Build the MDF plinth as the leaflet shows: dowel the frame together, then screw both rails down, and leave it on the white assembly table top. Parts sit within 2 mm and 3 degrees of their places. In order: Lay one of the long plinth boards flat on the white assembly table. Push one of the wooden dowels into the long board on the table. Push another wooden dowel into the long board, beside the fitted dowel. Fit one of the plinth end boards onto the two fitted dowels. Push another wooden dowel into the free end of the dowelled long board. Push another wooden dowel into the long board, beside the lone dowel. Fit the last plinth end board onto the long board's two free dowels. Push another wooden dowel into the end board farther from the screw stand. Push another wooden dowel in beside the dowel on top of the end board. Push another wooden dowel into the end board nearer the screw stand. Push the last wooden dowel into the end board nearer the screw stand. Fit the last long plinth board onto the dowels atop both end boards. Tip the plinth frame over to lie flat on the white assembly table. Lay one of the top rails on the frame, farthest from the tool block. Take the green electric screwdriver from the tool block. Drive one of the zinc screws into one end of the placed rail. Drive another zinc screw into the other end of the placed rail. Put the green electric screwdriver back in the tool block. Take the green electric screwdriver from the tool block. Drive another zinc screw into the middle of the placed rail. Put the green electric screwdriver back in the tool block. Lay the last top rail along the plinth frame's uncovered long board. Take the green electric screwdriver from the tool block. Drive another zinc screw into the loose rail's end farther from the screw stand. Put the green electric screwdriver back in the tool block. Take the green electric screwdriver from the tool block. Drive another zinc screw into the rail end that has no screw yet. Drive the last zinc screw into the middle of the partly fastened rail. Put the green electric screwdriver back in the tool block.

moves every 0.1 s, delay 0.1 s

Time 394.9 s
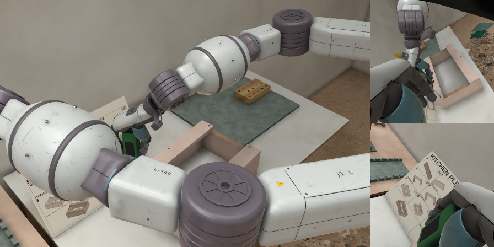C539 R463702463501600500404501527035t517529652i534583655m510586654e581638525 L439666411499600500441500419051t521478653i530407655m506407655e514614337

hold
hold
hold
hold
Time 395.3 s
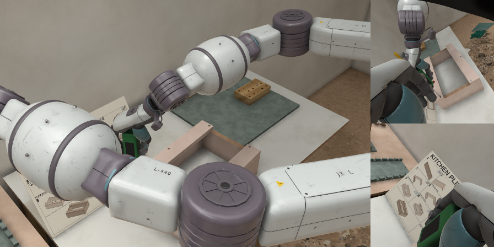C539 R463703463501600500404501527035t516529652i534583655m510586654e581638525 L439666411499600500441500419051t521478653i530407655m506407655e514614337

R500513502
R500514502
hold
R500514501
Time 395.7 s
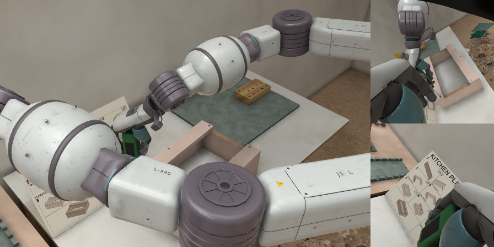C539 R463703463501600500404501527035t516529652i534583655m510586654e581638525 L439666411499600500441500419051t521478653i530407655m506407655e514614337

R500515501
hold
Rt510542485i497479493
R500515502
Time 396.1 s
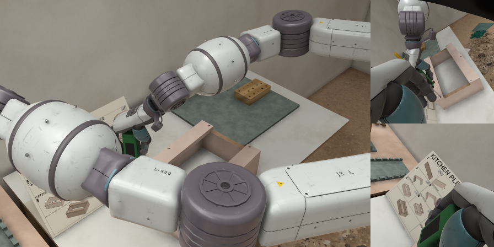C539 R463703462501600500404501526035t516529652i534583654m510586654e581638525 L439666411499600500441500419051t521478653i530407655m506407655e514614337

hold
hold
R501515502
hold
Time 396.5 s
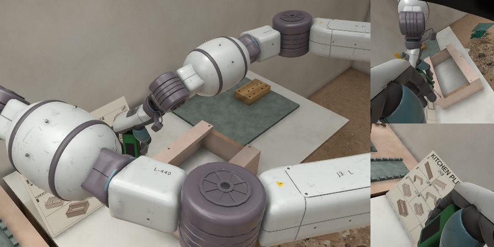C539 R463703463501600500404501526035t514530652i534583654m510587655e581639525 L439666411499600500441500419051t521478653i530407655m506407655e514614337

hold
R500515502
hold
hold
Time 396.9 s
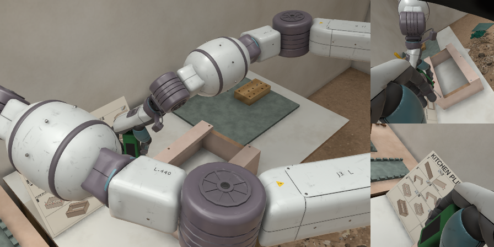C539 R463704463500600500404500526035t514530652i534582654m510587655e581639525 L439666411499600500441500419051t521478653i530407655m506407655e514614337

R500515502
hold
R501515501
R501515501
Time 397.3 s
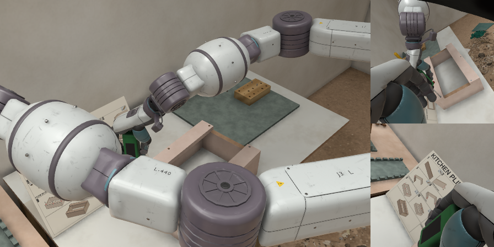C539 R463704463500600500404500526035t513530652i534582654m510587655e581639525 L439665411499600500441500419051t521478653i530407655m506407655e514614337

hold
R500515502
R500516502
hold
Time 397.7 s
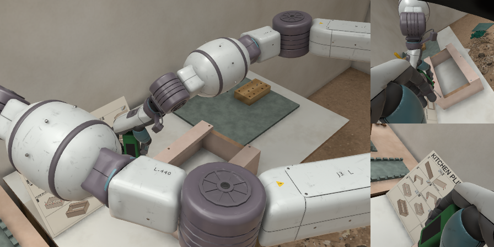C539 R463704463500600500403500526035t513530652i534582654m510587655e581639525 L439666411499600500441500419051t521478653i530407655m506407655e514614337

R501515502
hold
R501515502
hold
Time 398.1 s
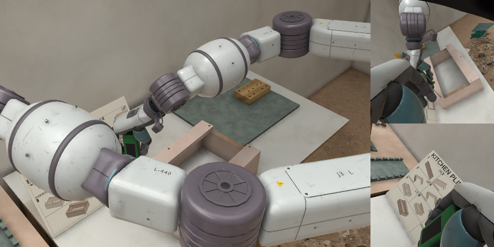C539 R463704463500600500403500526035t512530652i534582654m510587655e581639525 L439666411499600500441500419051t521478653i530407655m506407655e514614337

R501516501
hold
hold
hold
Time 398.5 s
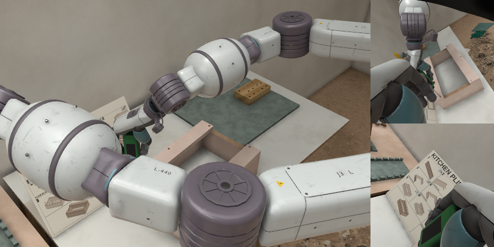C539 R463705463500600500403500526034t512530652i534582654m510588655e581639525 L439665411499600501441500419051t521478653i530407655m506407655e514614337

hold
hold
hold
R501515502
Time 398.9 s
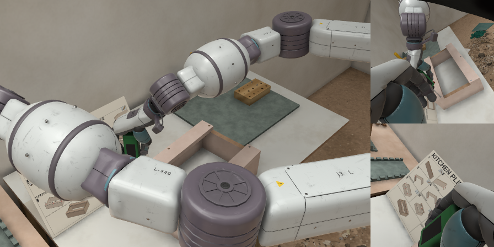C539 R463705462500600500403500526034t512530652i534582654m510588655e581640525 L439666411499600500441500419051t521478653i530407655m506407655e514614337

R501516502
hold
hold
hold
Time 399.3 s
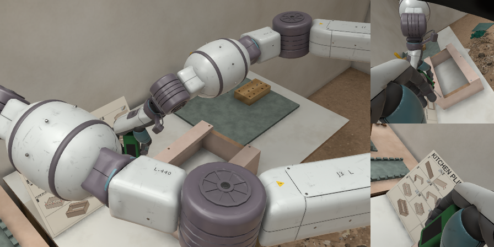C539 R463705463500600500403500526034t512530652i534582654m510588655e581640525 L439665411499600501441500419051t521478653i530407655m506407655e514614337

R500516502
hold
hold
hold
